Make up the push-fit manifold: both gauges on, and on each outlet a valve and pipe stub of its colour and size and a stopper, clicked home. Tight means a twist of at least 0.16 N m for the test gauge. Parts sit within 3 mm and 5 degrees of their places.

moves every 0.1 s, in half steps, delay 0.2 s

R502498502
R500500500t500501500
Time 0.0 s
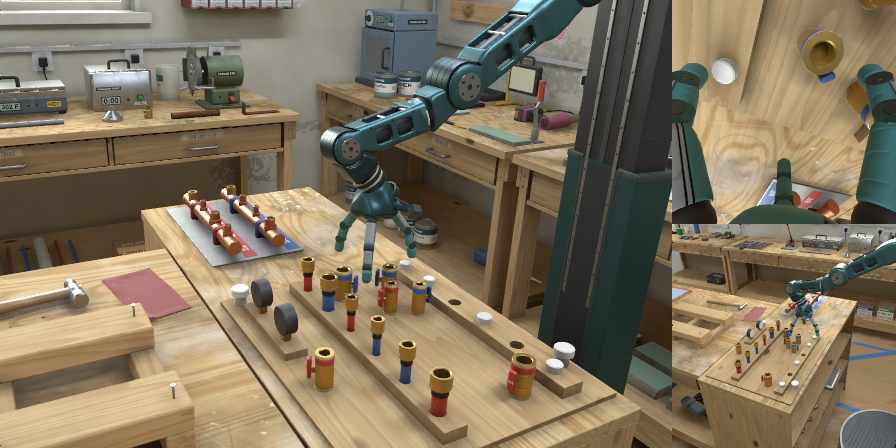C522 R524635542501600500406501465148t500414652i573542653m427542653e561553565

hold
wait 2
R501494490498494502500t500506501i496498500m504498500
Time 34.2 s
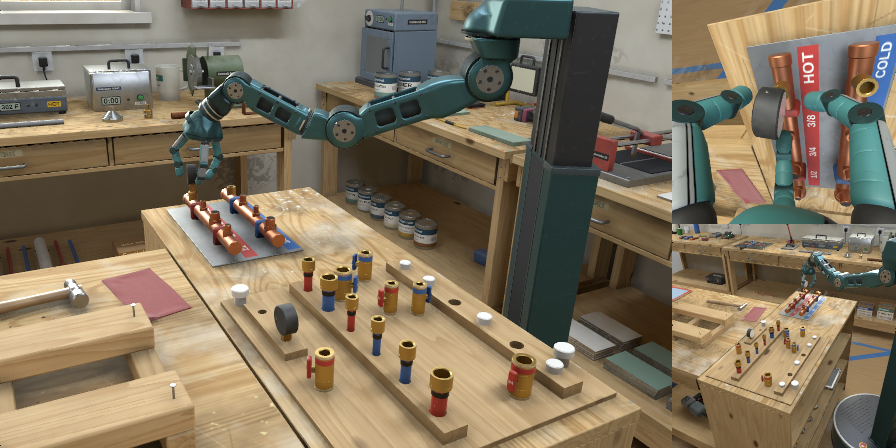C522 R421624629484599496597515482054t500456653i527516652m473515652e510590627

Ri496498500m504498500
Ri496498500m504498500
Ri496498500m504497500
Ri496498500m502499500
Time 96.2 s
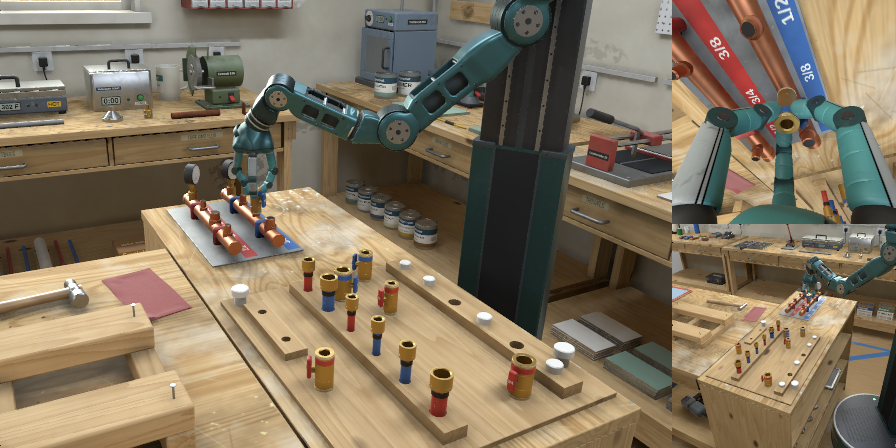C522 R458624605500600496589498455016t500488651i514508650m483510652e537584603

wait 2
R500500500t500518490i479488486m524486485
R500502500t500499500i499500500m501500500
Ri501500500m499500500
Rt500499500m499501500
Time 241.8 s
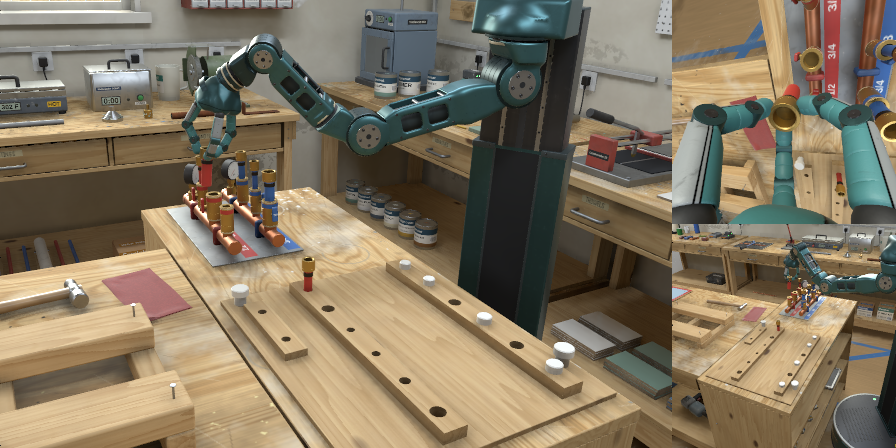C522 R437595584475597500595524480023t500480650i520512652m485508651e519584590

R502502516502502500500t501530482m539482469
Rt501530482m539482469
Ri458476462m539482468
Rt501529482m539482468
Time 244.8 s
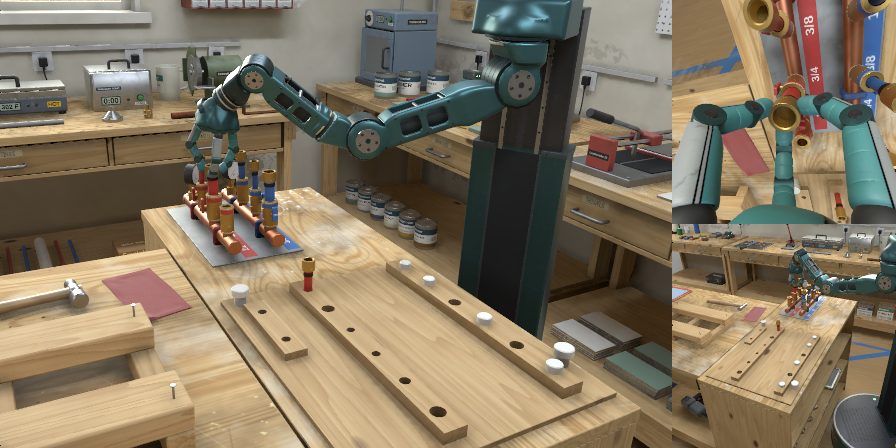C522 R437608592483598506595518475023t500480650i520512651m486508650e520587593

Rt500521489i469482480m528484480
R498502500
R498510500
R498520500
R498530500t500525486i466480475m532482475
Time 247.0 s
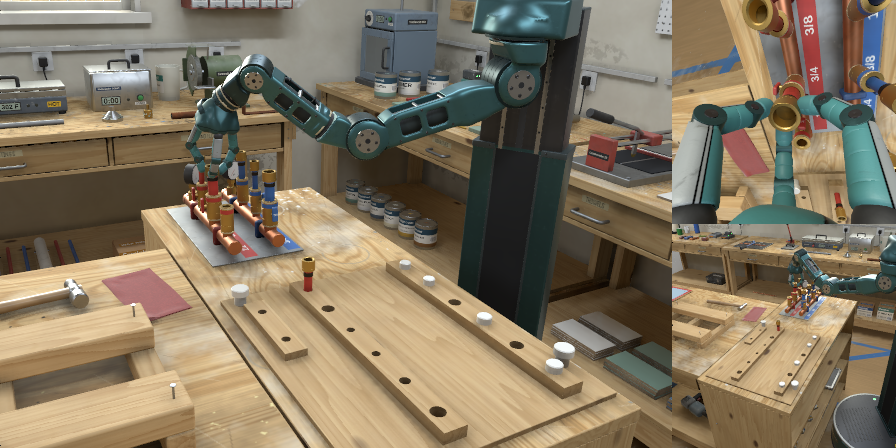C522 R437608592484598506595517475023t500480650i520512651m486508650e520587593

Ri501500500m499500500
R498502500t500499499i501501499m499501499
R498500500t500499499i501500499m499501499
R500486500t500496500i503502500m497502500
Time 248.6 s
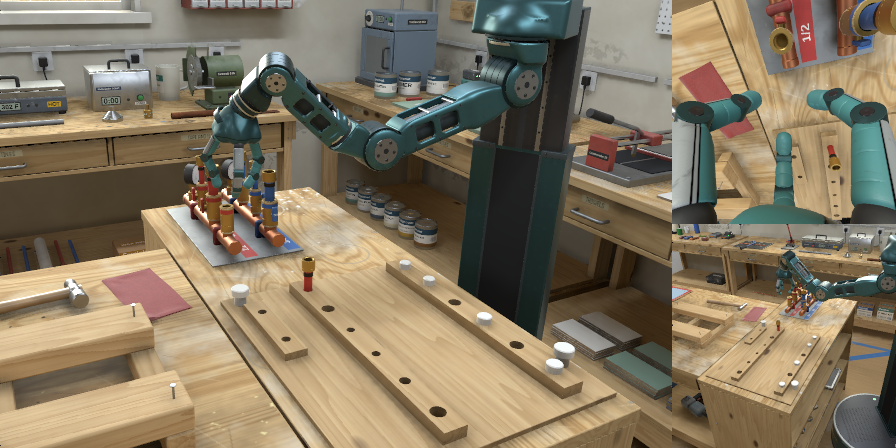C522 R455606557492600502596509474052t500466652i530518653m471517652e525588574

R571518417497502492500
R576520421497502494500
R578520424499504494500
R577520429499504494500
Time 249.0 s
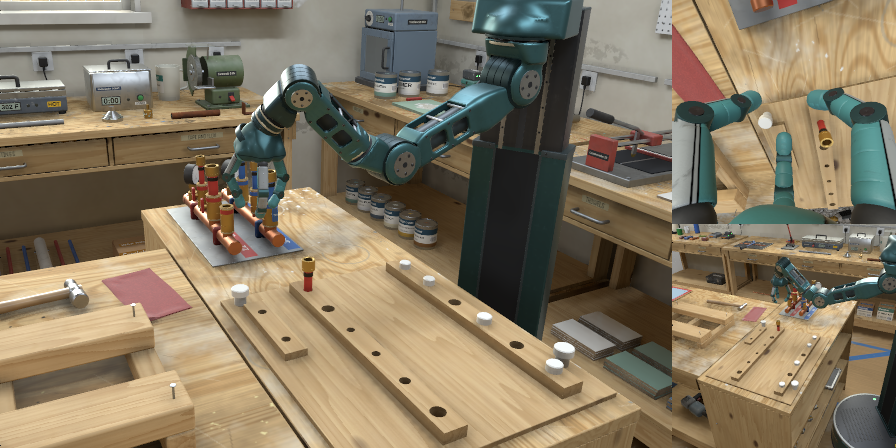C522 R470610539496600501596504472052t500466652i530518653m471517652e533592564

R574520435499504494500
R565520446
R553518460500502498500
R535516475500502498500
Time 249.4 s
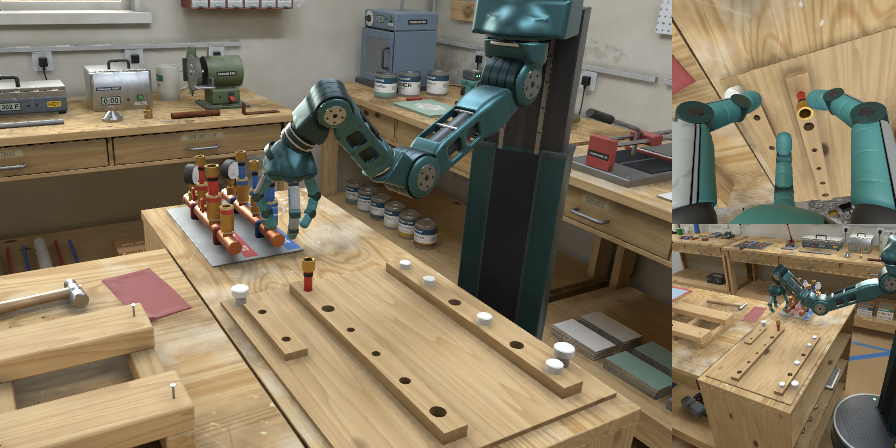C522 R486614525499600500595501470052t500466652i530518653m471517652e541596556

R520512485
R509508495
hold
hold
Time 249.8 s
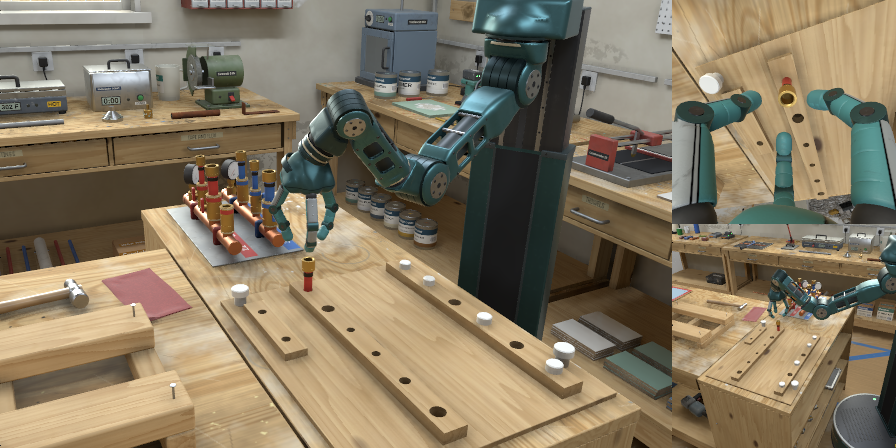C522 R492617520500600500595501469052t500466652i530518653m471517652e546598553

R502516500t500503500i497498499m502499500
R504534501t500505500i495497499m504498500
R504546501
R502546500498500500500t500505500i496498500m504498500
R500536500t500505500i496498500m504498500
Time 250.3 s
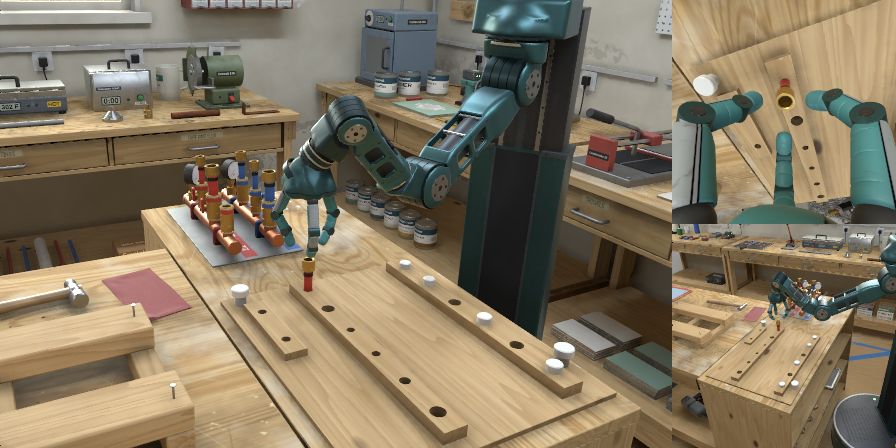C522 R493620520500600500595500469048t500468652i528516652m472516652e547601553

R500526502t500505500i496498500
R500514500t500505500i496498500m504498500
R500508500t500505500i496498500m504498500
Rt500505500i496498500
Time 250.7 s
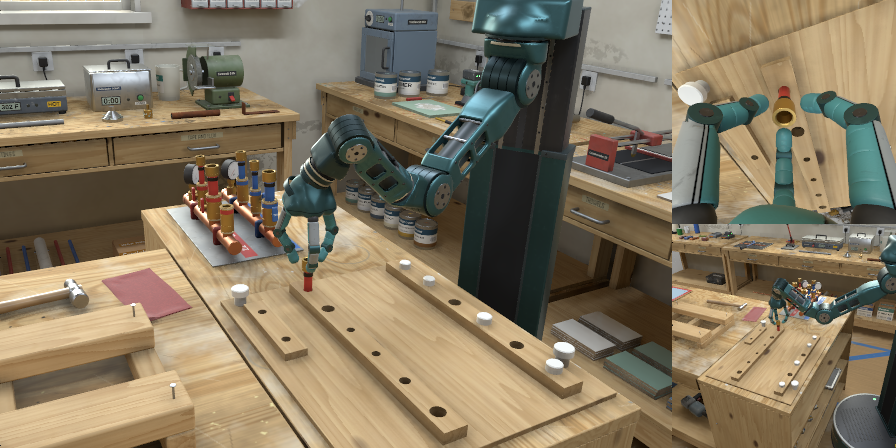C522 R493628520500600500595500469037t500474652i524514652m476514652e549605555

Rt500505500i496498500m504498500
Rt500505500i496498500m504498500
Rt500505500i496498500
Rt500505500i496498500m504498500
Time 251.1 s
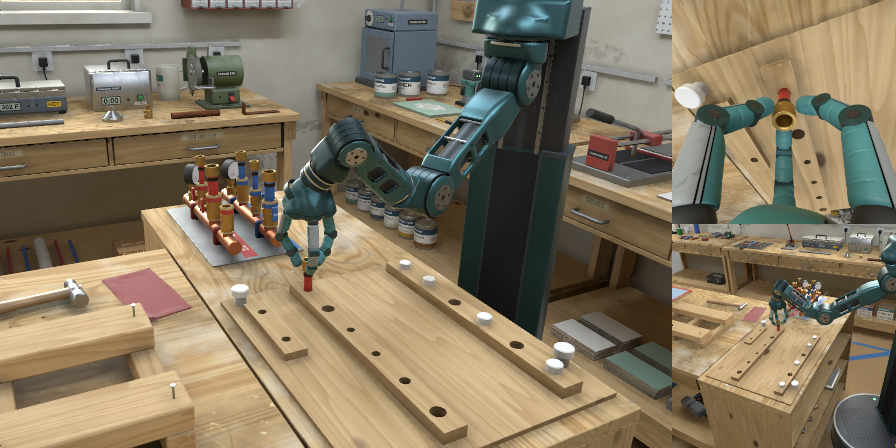C522 R493629520500600500595500469027t500480652i519511652m480512652e549605555

Rt500501500i499500500m501500500
Rt500513493i483490491m517490491
Rt500525484i469482477m532482477
Rt500534475i460477463m540477463
Rt500532477m539477464
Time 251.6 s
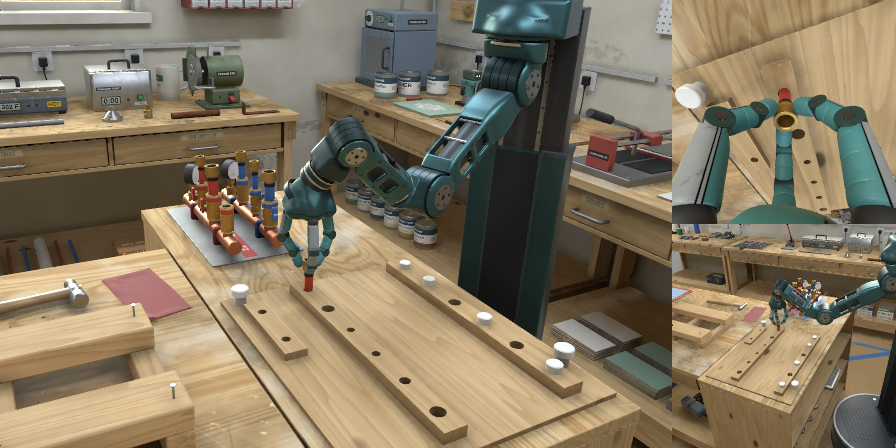C522 R493629520500600500595500469020t500484653i516509652m483510652e549605555

R502498500i461478465
R502484500m539478466
R498468500
R485454508500502500500
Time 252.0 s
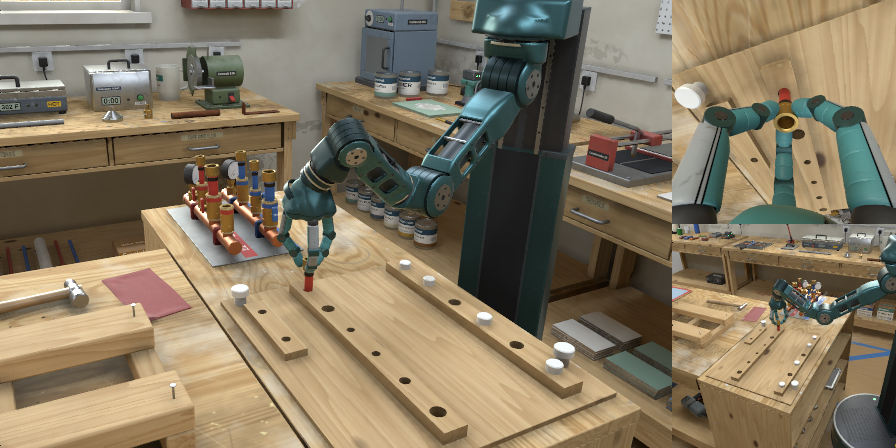C522 R493629520500600500595500469017t500486651i515509651m484509651e549605555

R470446516500504500500
R448446532500508500500
R430452546500512500500
R421456558502512500500
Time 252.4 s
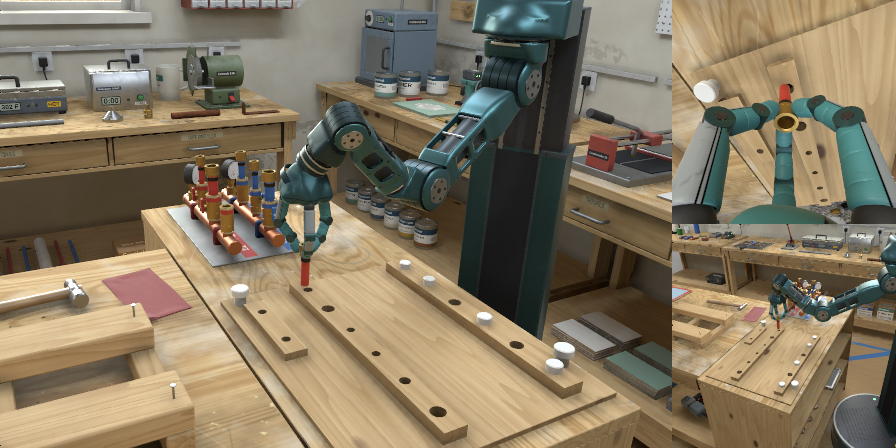C522 R490621522500600500595500468017t500486651i515509651m484509651e546600554

R422458562500512500500
R427460567500512500500
R431462570500514500500
R434462574500514502500
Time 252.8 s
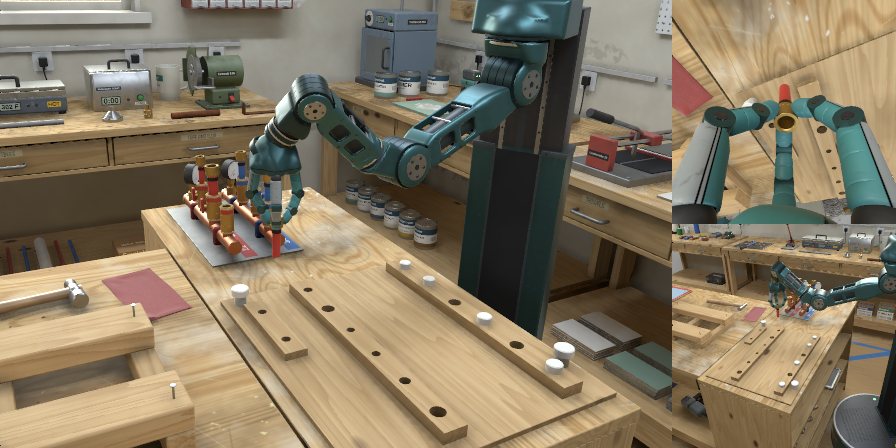C522 R475611532500600500592500460017t500486651i515509651m484509651e536590558

R438462577500514502500
R441464581500512500500
R445466585500512500500
R450468586500514502500
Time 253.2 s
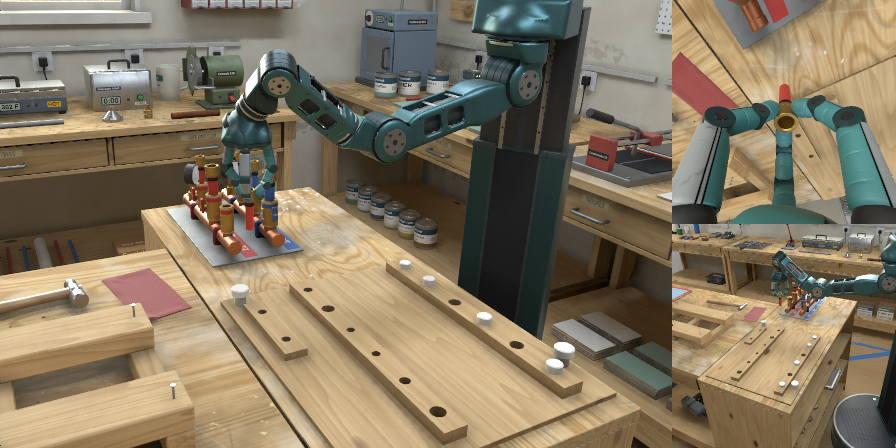C522 R461603547500600500587500451017t500486651i515509651m484509651e526579566

R457470583500514502500
R466476572500510500500
R476484558500508500500
R483492539
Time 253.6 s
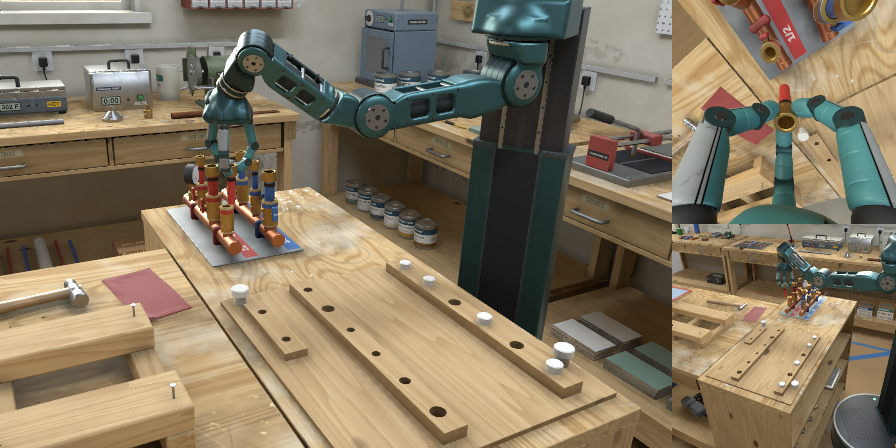C522 R451597565500600500582500443017t500486651i515509651m484509651e520570576

R491498523500504502500
R497500510
hold
R500500500
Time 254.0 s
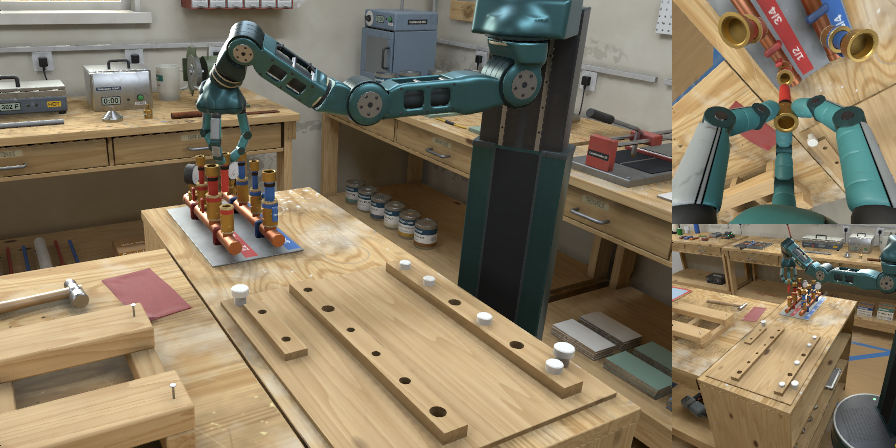C522 R447595574500600500580500440017t500486651i515509651m484509651e518566581

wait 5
R502498500t500531478i461479464m539478465
hold
hold
hold
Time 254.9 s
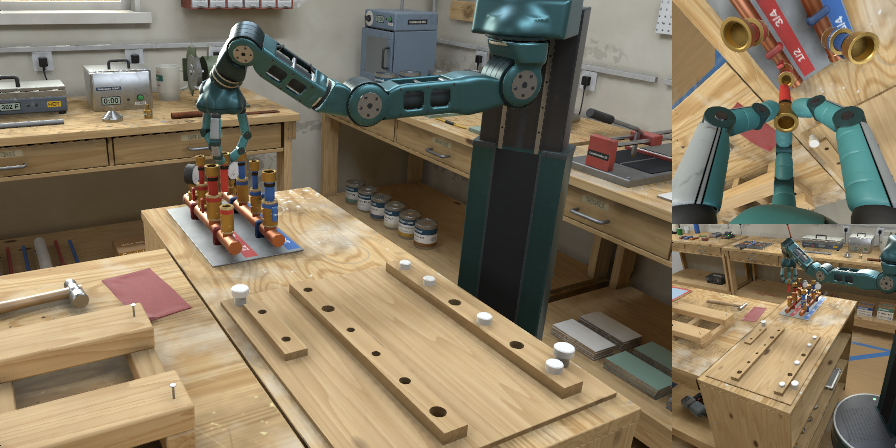C522 R447595574500600500580500440017t500486651i515509651m484509651e518566581

R500512500497500496500
R500526502497500494500i461479465m539478465
R500532502
R500530500
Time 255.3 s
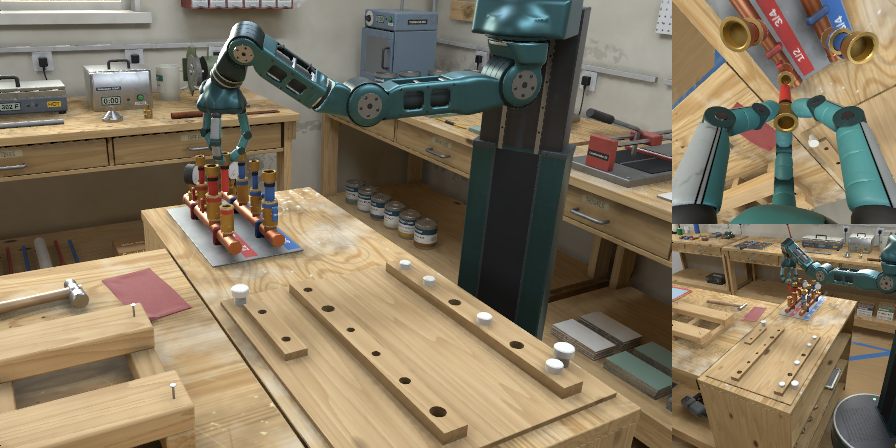C522 R447596574500600499580499440017t500486651i515509651m484509651e517566581

R500524500t500531479i461479465m539478465
R500518500i461479465m539478465
R500516500i461479465m539478465
R500518500i461479464m539478465
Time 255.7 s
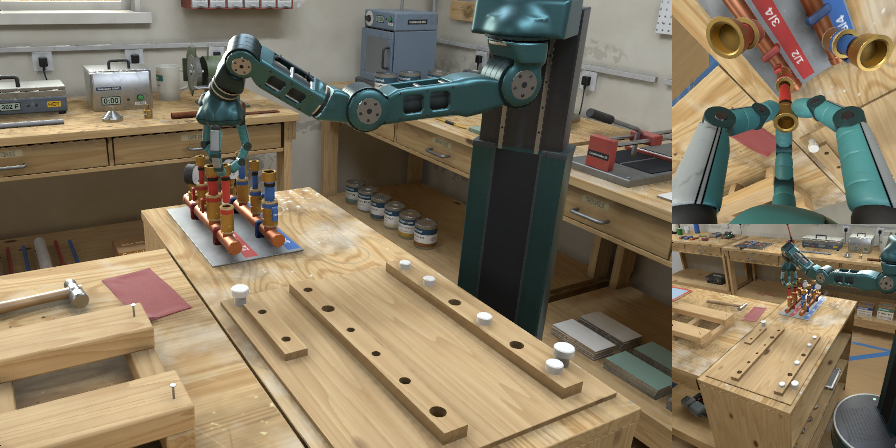C522 R447602574502600499580498440017t500486651i515509651m484509651e518570582

R500520500i461479465m539478465
R498522500i461479465m539479465
R498524500i461479465m539479465
R500528502500500498500i461479465m539479465
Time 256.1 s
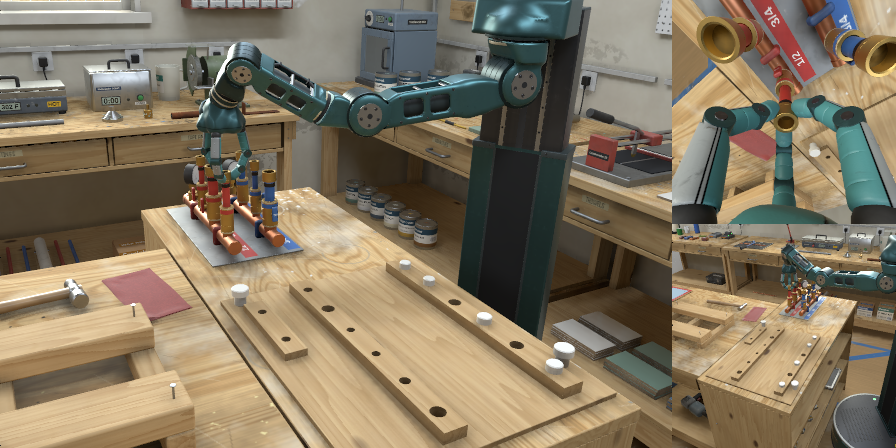C522 R447606574502600499580497440017t500486651i515509651m484509651e518572582

R502532502i461479465m539479466
R500542500500500498500i461479466m539479466
R498544498t500531478
R498538498
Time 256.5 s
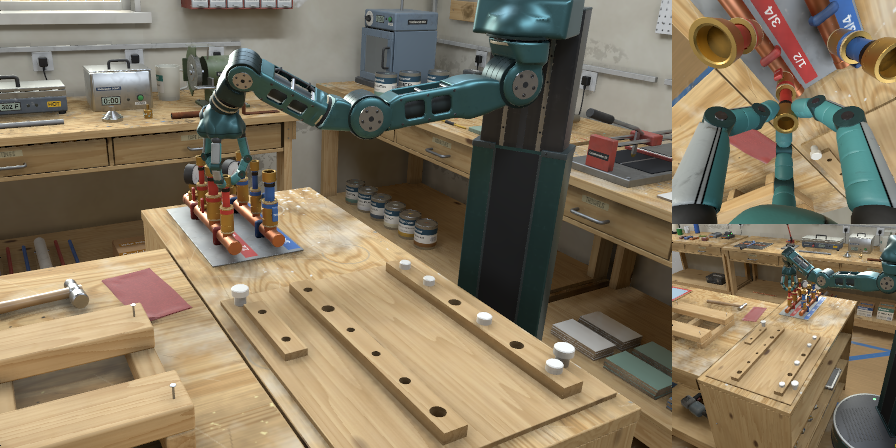C522 R447608575501600498580498440017t500486651i515509651m484509651e518574582

R498526498
R498510498
R498502498
R498496500
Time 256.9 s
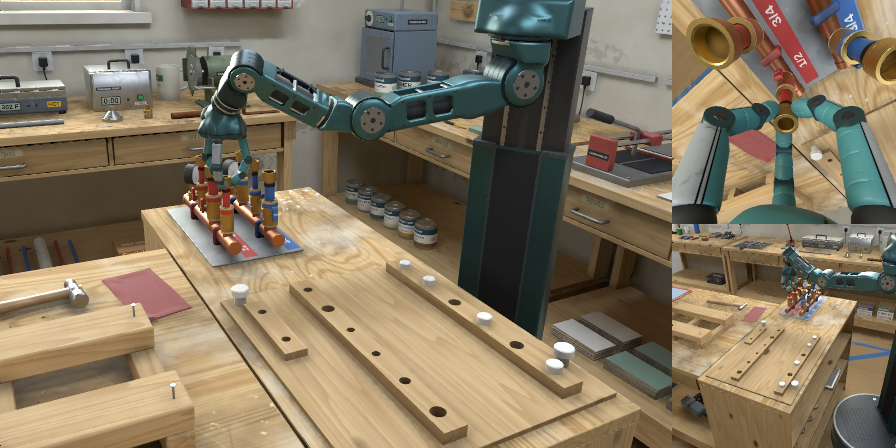C522 R447608575501600498580498440017t500486651i515509651m484509651e518574582

R500494500
hold
hold
R500498500t500517490i478487486m522487486
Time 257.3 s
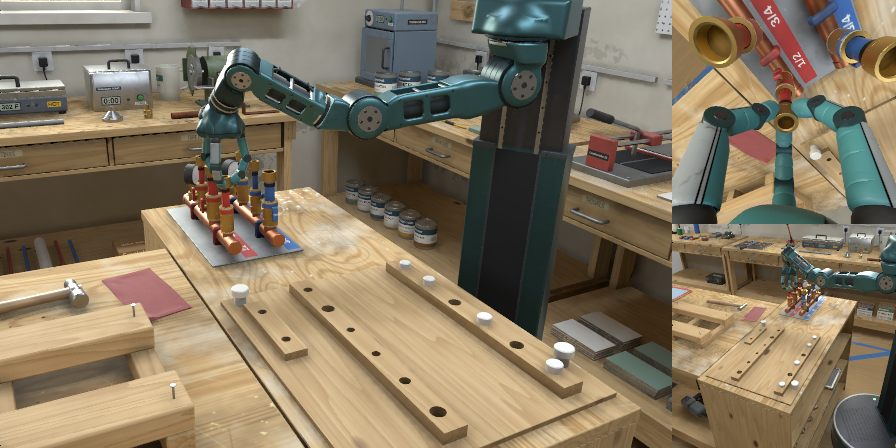C522 R446608574503600498580497440017t500486651i515509651m484509651e518573582

R500502500t500499500i499500500m501500500
Ri501500500m499500500
Rt500499500
Rt500499499i501501499m499500499
R500500500t500498500i501501500m499501500
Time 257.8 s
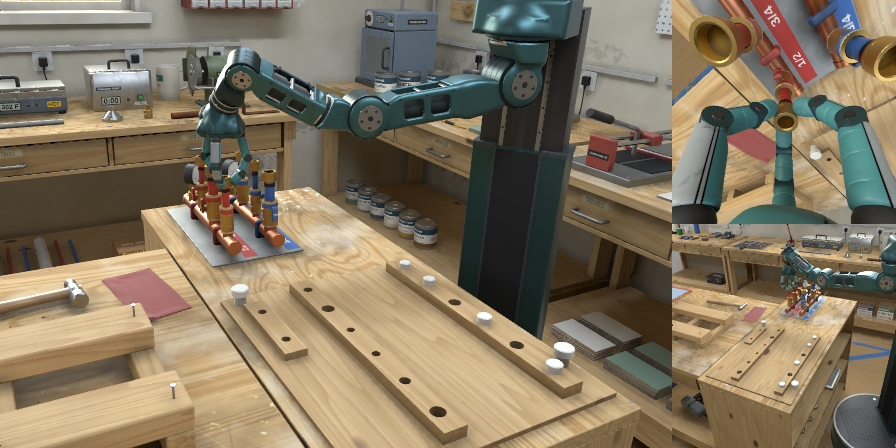C522 R446608574502600498580497440021t500483652i517510652m482510652e518573582

R500486500t500489500i508504500m492505500
R502468498t500483501i514508501m485509501
R505458477500496500500i512507501m488507501
R511458452500490500500i507504501m494503501
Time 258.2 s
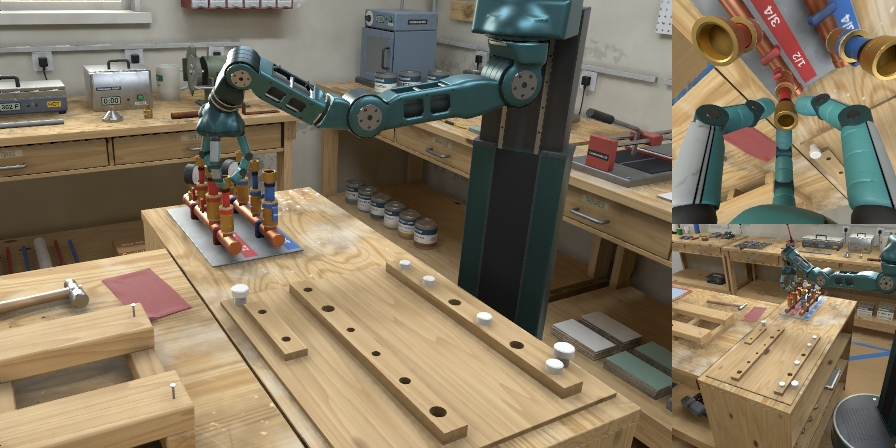C522 R446606574503600498580497440031t500477651i521512652m478513652e518572582

R521470420500484500500i502501500
R530482401500480500500
R537494390500478500500
R541498391500478500500
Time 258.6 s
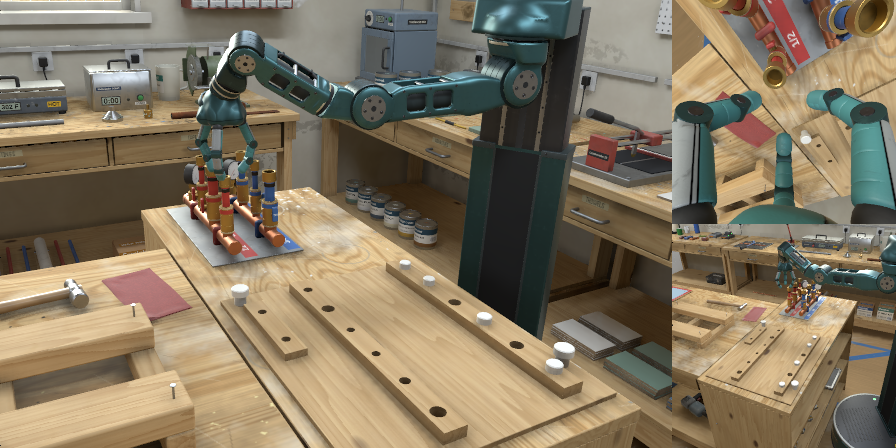C522 R449599563503600499584497446053t500466652i530517653m469518653e519567577

R546500395500478500500
R548502396500480500500t500499500
R552504398500480500500
R556504399500478500500
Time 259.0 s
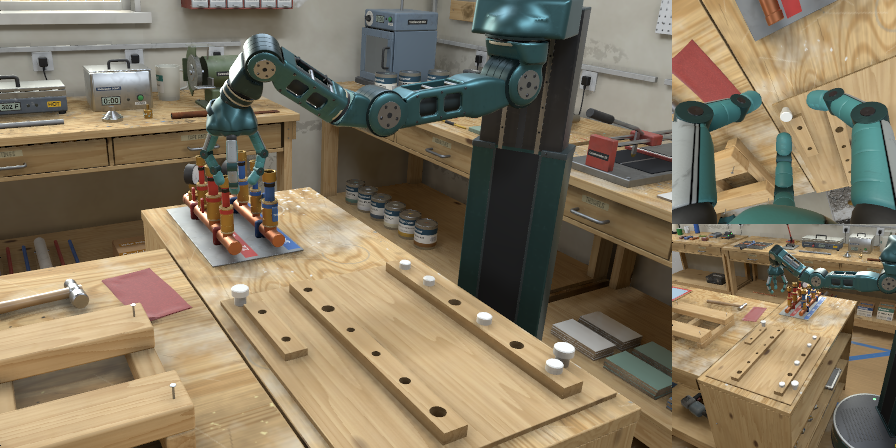C522 R458598541503600500592497460053t500466652i530517652m470518653e524568565

R563506402498478500500
R565506406498478500500
R568508410500478500500
R570508411500478500500
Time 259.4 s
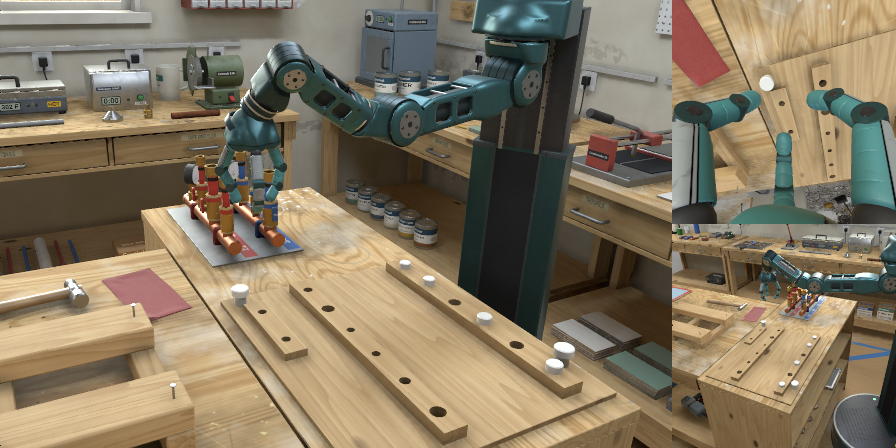C522 R471600520502600500597498474053t500465652i530517652m470518653e532569555

R574510413500478500500
R579510416498478500500
R582510420500478500500
R584512423500478500500
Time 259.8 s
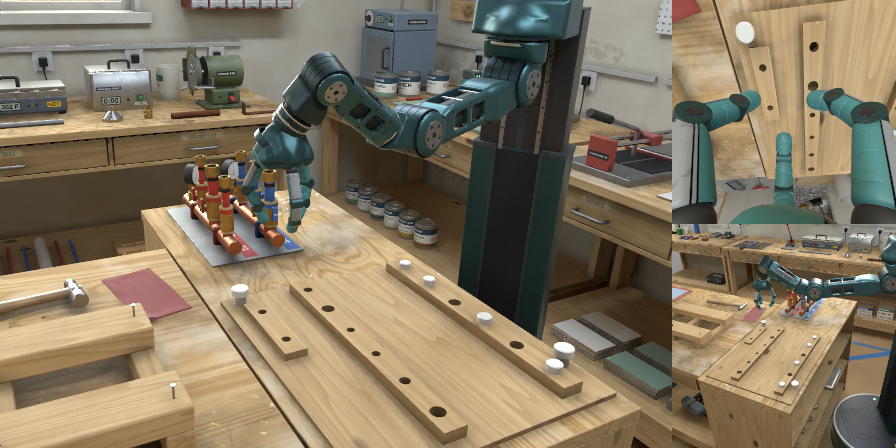C522 R486601502502600500599498490053t500465652i530517652m470518653e541572545

R587512427500478500500
R589514431498478500500
R594514434498478500500
R596514438500478500500
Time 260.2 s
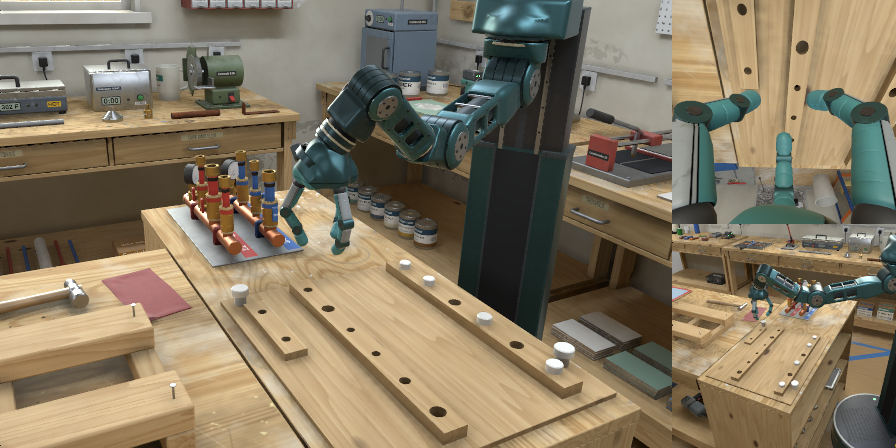C522 R503604487502600501600498506053t500465652i530517652m470518653e551575537

R599514442500478500500
R599516446500478500500
R602518449500478500500
R602518453500478500500
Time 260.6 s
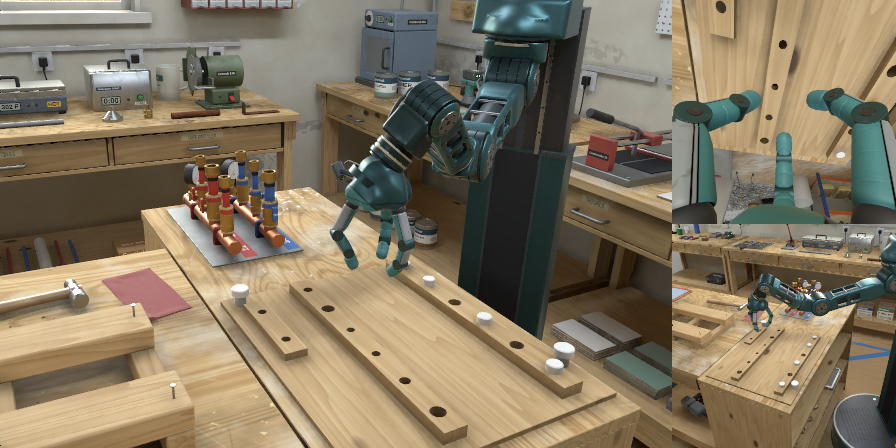C522 R523607475501600501598499521053t500465652i530517652m470518653e563579532

R605520459500478500500
R606520463498478500500
R606522467498478500500
R607524471500478498500
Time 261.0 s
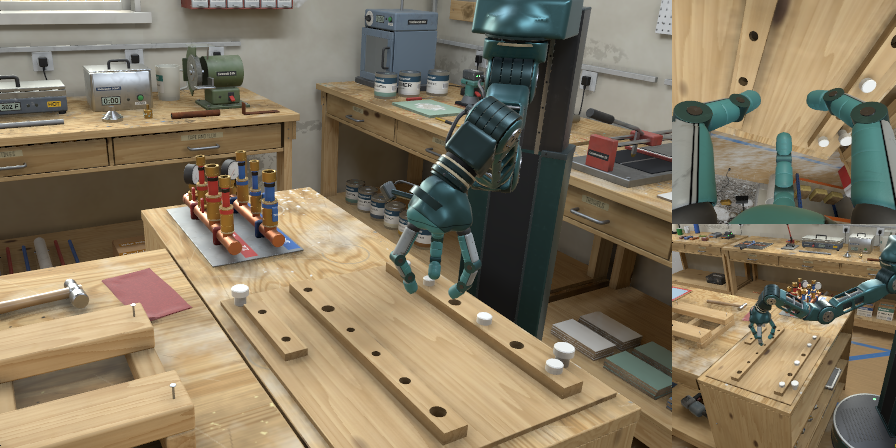C522 R545611465500600501593499537053t500465652i530517652m470518653e575583528

R610526476500478498500
R608530481500480500500
R605534485500480500500
R598538490500480500500
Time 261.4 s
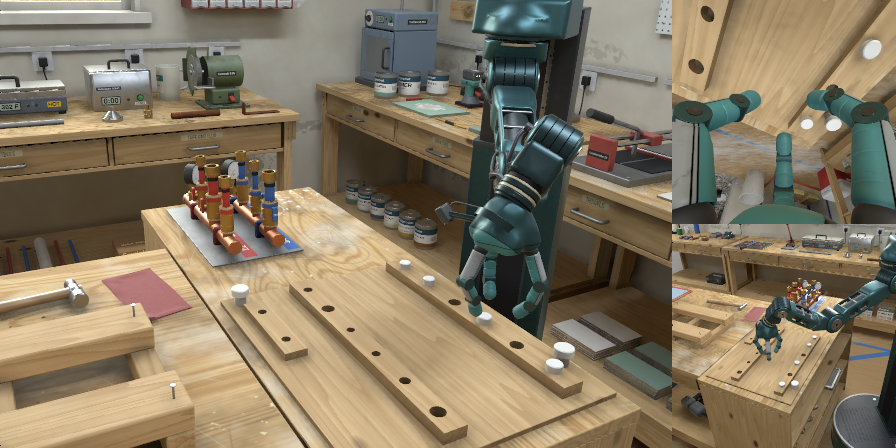C522 R567616460501600500586499551053t500465652i530517652m470518653e588588527

R578538497500484500500
R559538500500488498500
R532530499
R516524502500496498500
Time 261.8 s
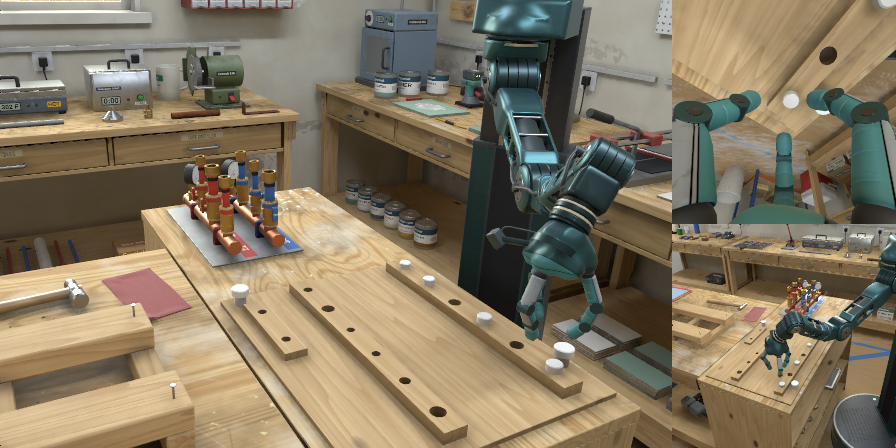C522 R586623459500600501579500561053t500465652i530517652m470518653e599593529

R504514501
hold
hold
hold
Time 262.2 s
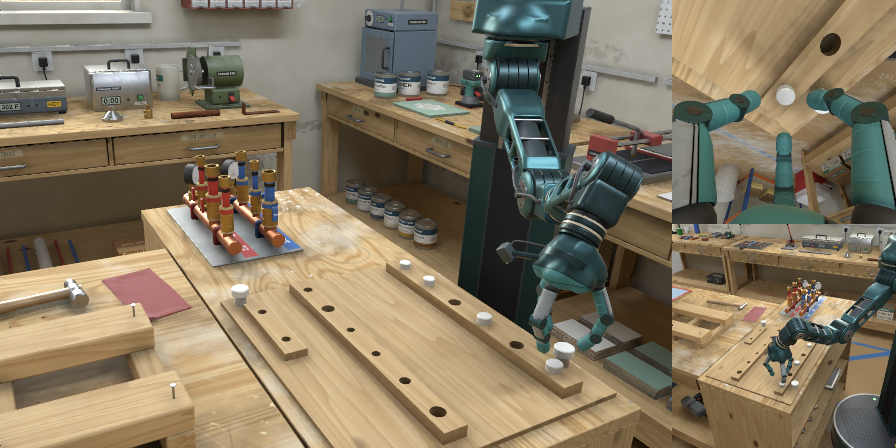C522 R589628459501600500578499563053t500465652i530517652m470518653e601596530

hold
R502516502t500502500i498499500m503498500
R502534502498500502500t500504500i496498500m505497500
R505546503
R502546502t500504501i496498500m505497500
R502538502t500504501i496498500m505497500
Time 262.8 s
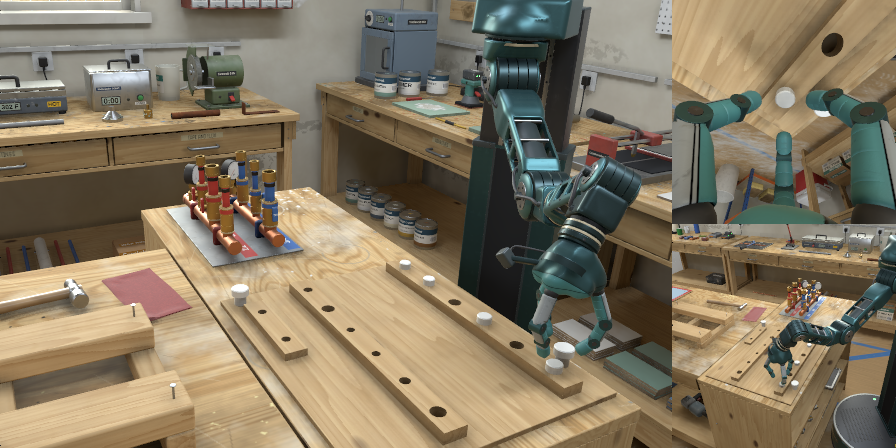C522 R589631459500600500578500563050t500466652i529517652m472516653e601598531

R500526502t500504500i496498500m505497500
R500512500t500506500i496498500m505497500
R500506500t500506500i496498500m505497500
Rt500505500i496498500m505497500
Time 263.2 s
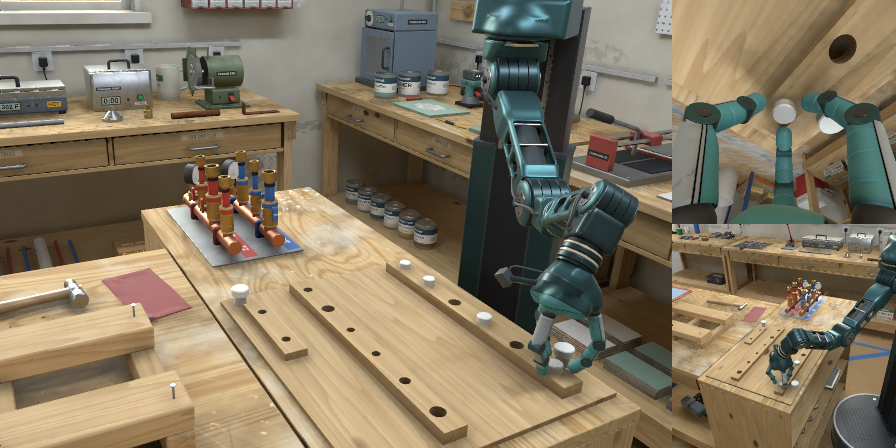C522 R590639459500600500578500563038t500471653i524514652m478513653e601602533

Rt500506500i496498500m505497500
Rt500506500i496498500m505497500
Rt500505500i496498500m505497500
Rt500500499i496498500m501499499
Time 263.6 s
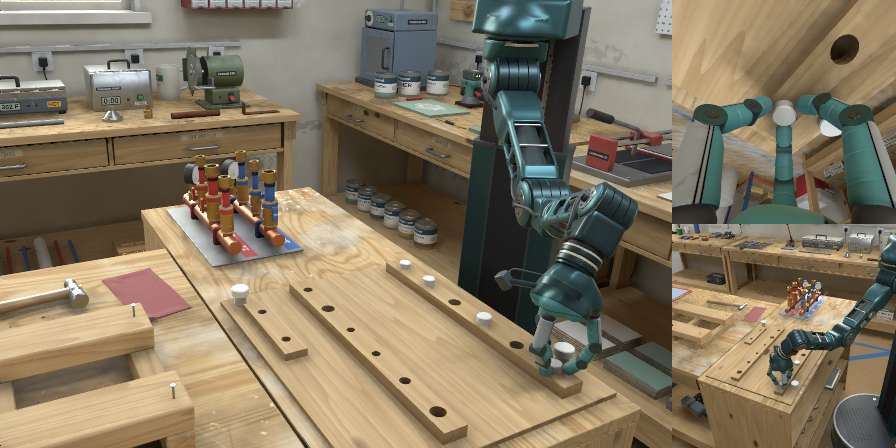C522 R590639459500600500578500563027t500478653i520512652m483510653e601602533

Rt500502499i499499500m503498499
Rt500516492i483490490m519489488
Rt500529484i469482476m534480474
Rt500536475i460477463m542476460
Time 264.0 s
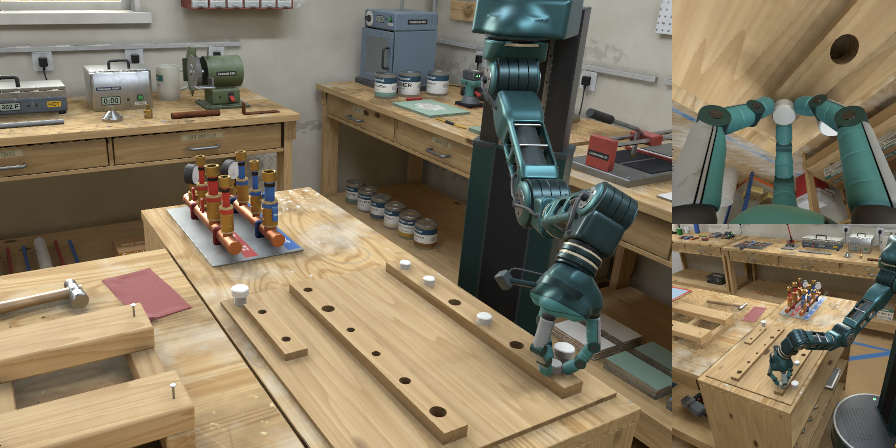C522 R590639459500600500578500563023t500480653i518510653m484509653e601602533

R500500500t500533478i463479468m539477465
R500496500t500527484i469482477m533481474
R500482500t500525486i471483480m531482477
R496466501m531482476
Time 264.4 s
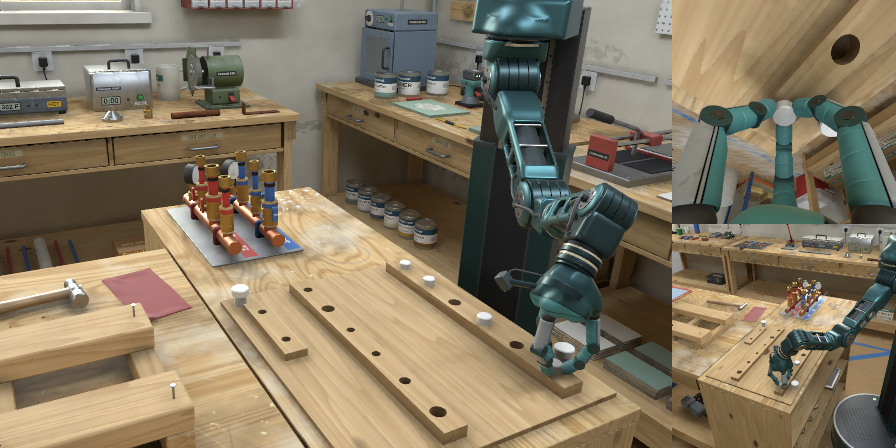C522 R590640459500600500578500563018t500483652i516509651m486508652e601602533

R478456501500504500500i471483479
R454454501500508500500
R422458503500516500500t500529483i467481475m535480472
R402464506500520500500t500525485i471483479m531482476
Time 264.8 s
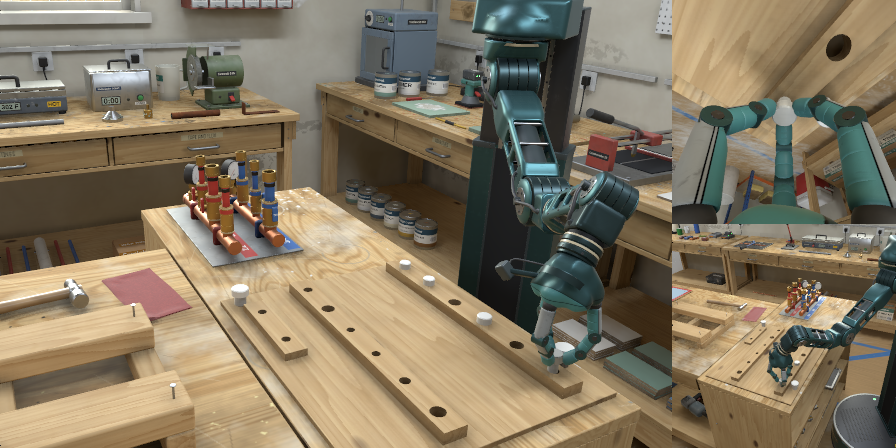C522 R588634459500600500578500563018t500482652i516509651m486508652e601600532

R389470512502522500500
R389470516502520500500t500525486
R390472520500520500500
R390472524500522500500
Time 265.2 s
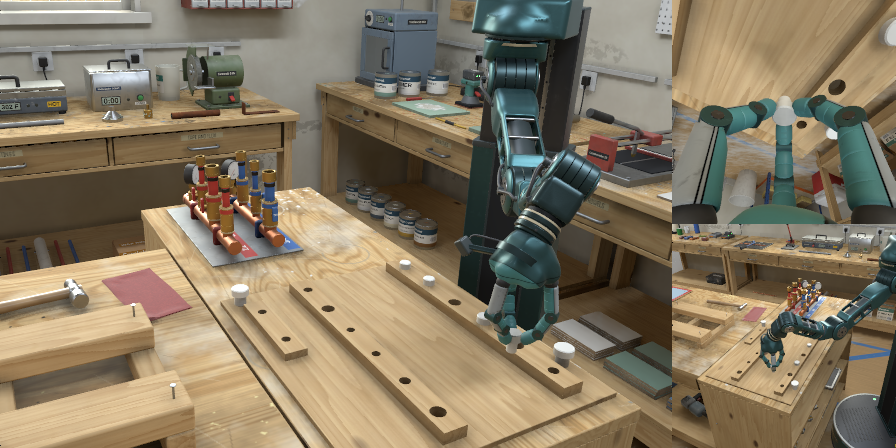C522 R570626460500600500585500552018t500482652i516509651m486508652e591595530

R391472530500522502500
R394472533500522502500
R394474539500522500500
R397474541500522500500
